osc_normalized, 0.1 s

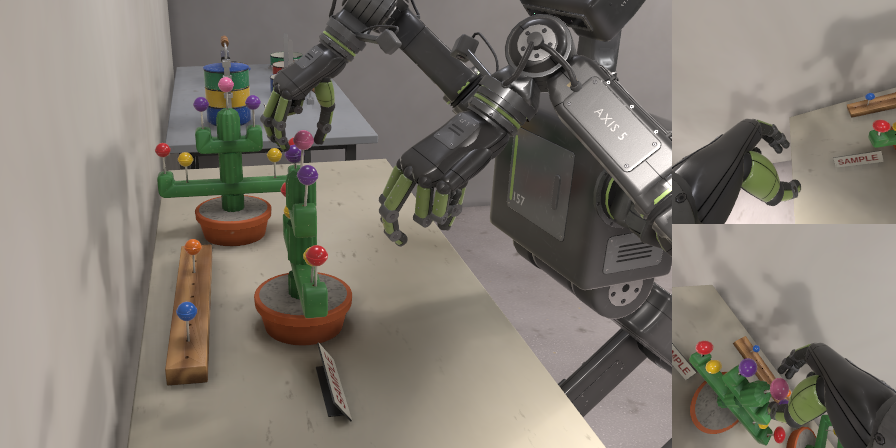R 463 -96 329, 2 -15 -99, 99 11 0, 43, tips 15 18 125, 24 76 126, 6 76 125, -10 41 64, -22 40 58. L 422 244 319, 3 -18 -98, -99 -16 0, 49, tips 15 -15 124, 24 -79 125, 7 -79 126, -10 -40 66, -21 -39 60. Base. Camera 754 917 640, -30 -87 -40, -95 32 0

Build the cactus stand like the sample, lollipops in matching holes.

[0.002, 0.001, 0.029, 0.000, 0.000, 0.000, 0.11, 0.000, 0.000, 0.000, 0.000, 0.000, 0.000, 0.000, 0.000, 0.000, 0.000, 0.000, 0.000, 0.000, 0.000, 0.000, 0.000, 0.000, 0.000, 0.000, 0.000, 0.000, -0.02, 0.000, 0.000, 0.000, 0.000, 0.000, 0.000, 0.000, 0.000, 0.000, 0.000, 0.000, 0.000, 0.000, 0.000, 0.000, 0.000, 0.000, 0.000]
